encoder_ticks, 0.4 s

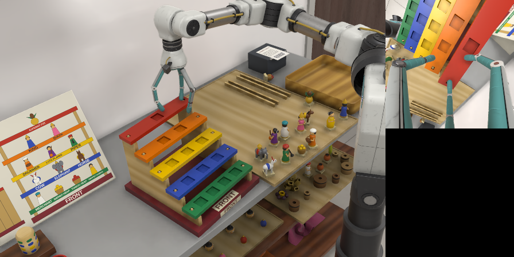R joints 99 33 -85 94 98 -96 85, 621 -116 252, 3 5 -100, 92 -40 1, 87, tips 0 -50 199, 43 25 200, -43 25 199. Torso joints 456. Base. Camera 102 1021 1028, 31 -76 -57, -94 -32 -9
3177,2427,1077,3118,3162,956,3018,87,0,-50,199,43,25,200,-43,25,199,456,0,0,2048

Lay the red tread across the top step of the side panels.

3156,2430,1070,3122,3147,972,3016,87,0,-51,200,43,25,199,-43,25,199,456,0,0,2048
